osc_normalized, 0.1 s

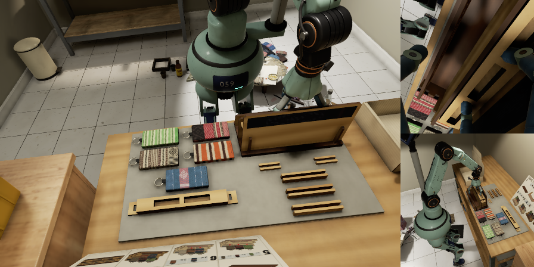R 380 118 114, -11 -1 -99, 99 -1 -11, 101, tips 0 -63 147, 48 27 146, -50 27 146. Base. Camera 845 -143 612, -65 -1 -76, 9 99 -8

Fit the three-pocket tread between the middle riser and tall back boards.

[-0.004, -0.001, 0.000, 0.000, 0.000, 0.000, -0.41, 0.000, 0.000, 0.000, 0.007, 0.000, 0.000, -0.011, 0.000, 0.000, 0.000, 0.000, 0.000]
